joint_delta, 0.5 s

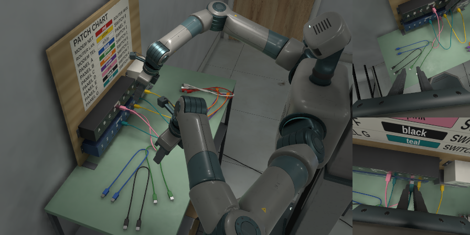R joints 104 16 -104 88 -98 74 -105, 733 -22 162, 39 0 -92, 0 -100 0, 14. L joints 132 73 -108 135 -81 82 -134, 474 335 262, 36 -10 -93, -27 -96 0, 36. Torso joints 633. Base. Camera 210 978 1054, 24 -70 -67, -94 -34 2

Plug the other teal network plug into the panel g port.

R496496500486499497491486 B500500500
